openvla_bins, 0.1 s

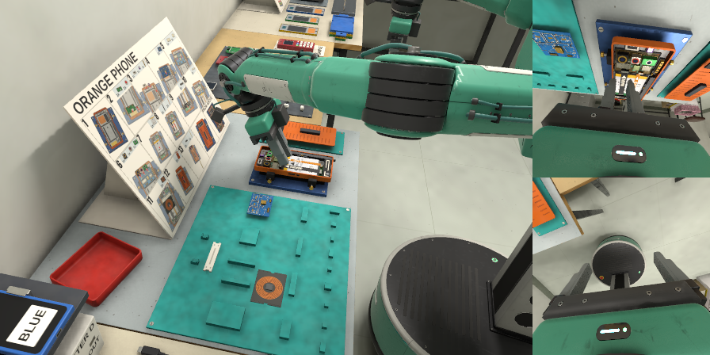R 328 -304 1087, -5 76 64, 34 -59 73, 110. L 40 -48 907, 42 76 49, 26 -62 74, 19. Base. Camera 1406, 6 -76 -64

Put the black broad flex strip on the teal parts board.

128 128 128 128 128 128 255 128 128 128 128 126 127 43 128 128 128
